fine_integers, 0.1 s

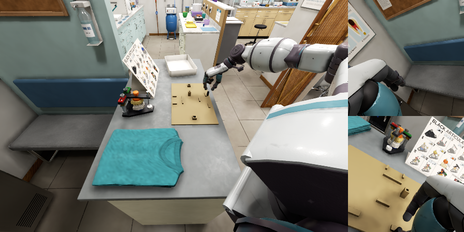R 512 -777 73, 5 3 -100, 81 58 5, 10, tips 22 36 154, 23 80 155, 9 54 93. L 721 175 467, 1 0 -100, -100 0 -1, 119, tips 22 14 152, 30 -130 154, 6 -130 154. Base. Head -47 45. Camera 166 -59 574, 48 -51 -71, -73 -68 0
51217,-77722,7261,14203,27704,723,1045,2156,3627,15358,2348,7979,15479,859,5445,9314,72076,17481,46665,-22182,22198,-66,11900,2153,1363,15191,2991,-12959,15360,581,-13011,15448,0,0,0,-8175,7937

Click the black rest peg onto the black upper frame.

51281,-77790,5356,14204,27713,720,1049,2156,3589,15299,2347,7996,15493,856,5511,9292,72099,17477,46646,-22184,22198,-63,11900,2153,1363,15191,2991,-12959,15360,581,-13011,15448,7,-5,0,-8170,7933
